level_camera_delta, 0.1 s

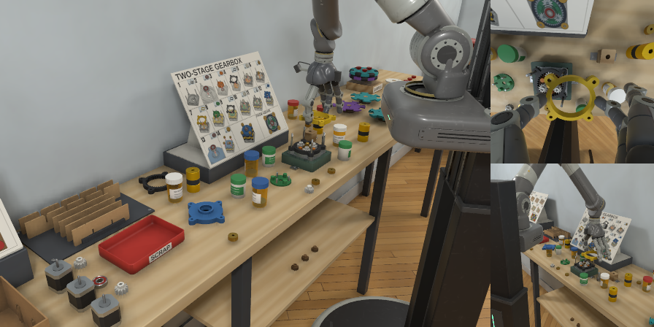R 252 494 1405, 0 100 0, 63 0 77, 86, tips 0 -58 176, 30 100 175, 0 51 178, -30 95 176. Base. Camera 647, 1 44 90, 100 -1 0

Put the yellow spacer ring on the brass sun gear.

R477506466499499500485t500517499i500500500m500476497r500500500 B500500500
